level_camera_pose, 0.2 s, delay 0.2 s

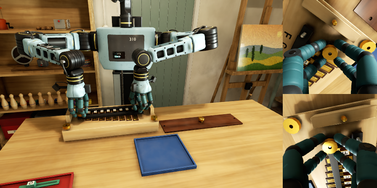R -251 359 624, 0 100 0, -2 0 100, 13, tips 19 -15 131, 19 15 131, -19 15 131, -19 -15 131. L 0 359 672, -1 100 0, 71 0 -70, 13, tips 19 15 131, 19 -14 131, -19 -14 131, -19 15 131. Base. Camera 442, 0 40 92, 100 -1 0
R437590406500600500498500600013t500500500i500500500m500500500r500500500 L500590418499600500571500430013t500500500i500500500m500500500r500500500 B500500500

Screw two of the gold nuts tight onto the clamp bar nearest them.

R437590406500600500463500593013 L500590418500600500592500460013m500499500
